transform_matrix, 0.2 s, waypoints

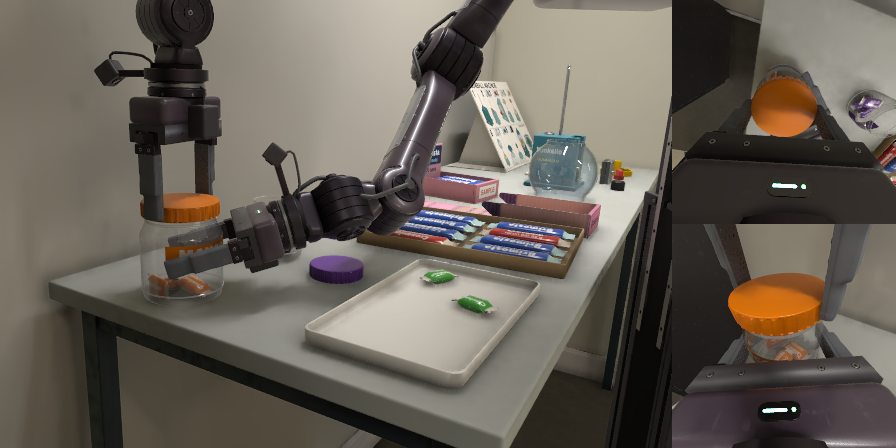R 572 104 51, 93 26 -26, 26 -96 0, 89. L 567 103 116, 0 0 -100, -33 -95 0, 87. Base. Camera 364 770 265, 3 -97 -24, -100 -4 3
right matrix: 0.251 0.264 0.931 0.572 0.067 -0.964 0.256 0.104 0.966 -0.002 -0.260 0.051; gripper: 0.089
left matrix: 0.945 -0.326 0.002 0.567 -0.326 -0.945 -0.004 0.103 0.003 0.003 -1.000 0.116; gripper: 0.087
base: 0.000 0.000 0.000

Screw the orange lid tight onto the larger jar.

right matrix: 0.248 0.267 0.931 0.572 0.065 -0.964 0.259 0.105 0.967 -0.004 -0.256 0.051; gripper: 0.084
left matrix: 0.719 -0.695 -0.001 0.567 -0.695 -0.719 -0.005 0.103 0.002 0.004 -1.000 0.114; gripper: 0.082
